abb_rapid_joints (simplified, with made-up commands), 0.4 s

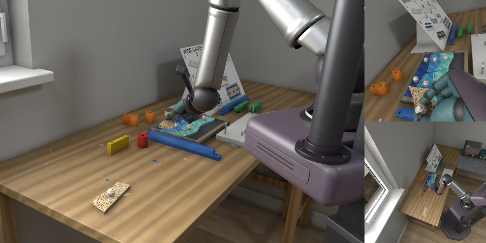R joints -25 53 0 117 39 -51 57, 570 143 114, 63 43 -64, 56 -83 0, 6, tips 15 31 124, 16 60 126, 7 45 63, -10 43 56, -22 41 51. Torso joints 759. Camera -468 627 522, 84 -42 -35, -43 -90 6
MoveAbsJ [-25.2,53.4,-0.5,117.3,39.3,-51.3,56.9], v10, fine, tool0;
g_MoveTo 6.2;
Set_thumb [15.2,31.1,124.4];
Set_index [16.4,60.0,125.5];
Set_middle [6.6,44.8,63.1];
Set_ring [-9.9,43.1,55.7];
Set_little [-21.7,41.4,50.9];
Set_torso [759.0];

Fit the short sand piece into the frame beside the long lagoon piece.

MoveAbsJ [-19.8,55.7,-4.6,112.2,52.4,-46.6,52.8], v300, fine, tool0;
g_MoveTo 0.0;
Set_thumb [16.2,40.9,121.7];
Set_index [17.1,50.9,122.5];
Set_ring [-10.0,43.4,55.4];
Set_little [-21.3,41.0,51.5];
